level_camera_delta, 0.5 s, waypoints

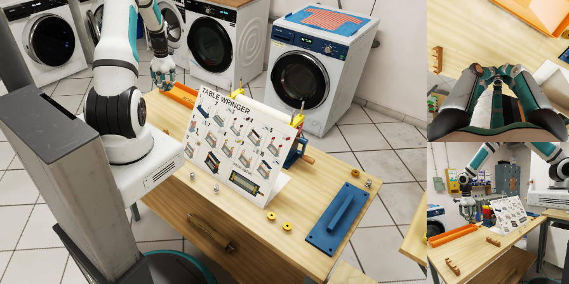R -213 700 1148, 0 100 1, 33 1 -94, 13, tips 0 -13 146, 13 -5 147, 9 12 147, -10 12 147, -14 -4 147. Base. Camera 879, 0 67 75, 100 1 0

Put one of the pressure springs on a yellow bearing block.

R664392435499519500487t500509495i485507491m490486490r510487491l517504490 B500500500
